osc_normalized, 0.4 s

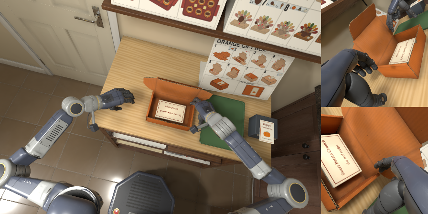R 552 -123 1023, 9 0 -100, 87 48 8, 96, tips 15 -13 123, 24 106 124, 6 106 125, -10 40 66, -21 39 60. L 492 217 1059, 26 -33 -91, -56 71 -42, 53, tips 15 -13 125, 21 -81 125, 4 -81 125, -13 -81 122, -28 -84 109. Base. Camera 207 63 1876, 36 -1 -93, 23 -97 9

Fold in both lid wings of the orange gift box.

[0.139, -0.409, -0.021, 0.095, -0.129, 0.186, -1.00, 0.000, 0.000, 0.000, 0.000, 0.000, 0.000, 0.000, 0.000, 0.000, 0.000, 0.000, 0.000, 0.000, 0.000, 0.000, 0.350, 0.017, -0.152, 0.094, 0.005, 0.407, -0.11, 0.000, 0.000, 0.000, 0.000, 0.000, 0.000, 0.000, 0.000, 0.000, 0.000, 0.000, 0.000, 0.000, 0.000, 0.000, 0.000, 0.000, 0.000]
